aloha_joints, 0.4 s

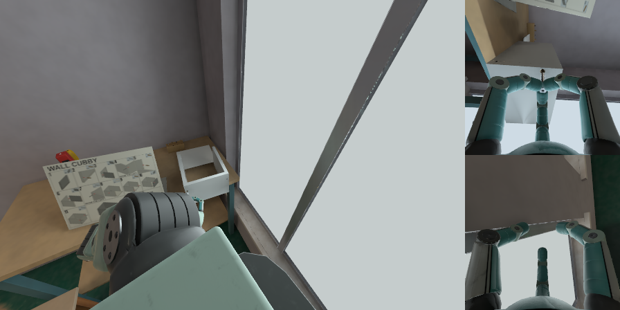R joints 48 50 -112 127 54 -134 21, 339 -346 822, 49 -51 -70, -36 61 -70, 50, tips 0 -33 147, 28 16 147, -29 17 146. L joints -38 37 -20 118 -15 -138 19, 148 525 910, 25 97 0, -54 14 83, 2, tips 0 9 131, 7 -4 131, -8 -5 131. Torso joints 464. Base. Head 55 40. Camera 72 70 1511, 44 63 -64, 82 -58 0
[-0.671, 0.649, -0.342, 2.061, -0.267, -2.410, 0.337, 0.01, 0.000, 0.009, 0.131, 0.007, -0.004, 0.131, -0.008, -0.005, 0.131, 0.840, 0.867, -1.959, 2.210, 0.936, -2.337, 0.359, 0.35, 0.000, -0.033, 0.147, 0.028, 0.016, 0.147, -0.029, 0.017, 0.146, 0.464, 0.000, 0.000, 0.000, 0.954, 0.692]

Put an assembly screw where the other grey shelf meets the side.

[-0.671, 0.666, -0.328, 2.053, -0.255, -2.393, 0.335, 0.00, 0.000, 0.004, 0.128, 0.001, -0.001, 0.126, -0.002, -0.001, 0.127, 0.840, 0.867, -1.959, 2.210, 0.936, -2.337, 0.359, 0.35, 0.000, -0.033, 0.147, 0.028, 0.017, 0.146, -0.029, 0.017, 0.146, 0.464, 0.000, 0.000, 0.000, 0.953, 0.692]
